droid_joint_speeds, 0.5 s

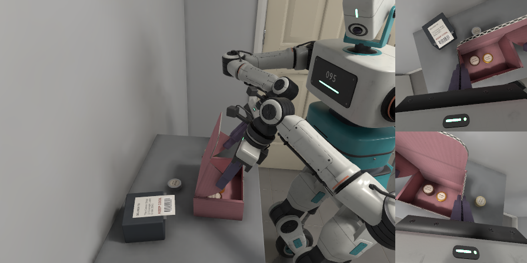R joints 85 16 -90 124 -131 110 106, 442 -50 132, 63 -13 -77, -13 -99 6, 2. L joints 67 43 -58 115 -117 91 32, 514 145 142, 42 -17 -89, -50 -87 -6, 2. Torso joints 327. Base. Camera 683 709 661, -15 -84 -52, -98 19 -1

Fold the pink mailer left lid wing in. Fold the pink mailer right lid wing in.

[0.21, -0.51, -0.56, -0.20, -0.07, 0.14, 1.00, 1.00, -0.35, 0.16, -0.03, 0.48, -0.64, -0.24, 0.77, 1.00, -0.005, 0.000, 0.000, 0.000]
